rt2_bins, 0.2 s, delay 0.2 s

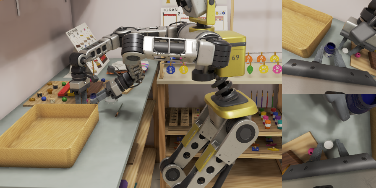R 553 -128 18, 0 0 -100, 43 90 0, 46. L 497 -43 66, 88 0 -47, 0 -100 0, 31. Base. Camera 506 1539 591, -13 -94 -31, -99 14 -4

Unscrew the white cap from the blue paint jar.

0 128 128 136 128 128 128 148 125 122 125 128 128 125 205 128 128 128
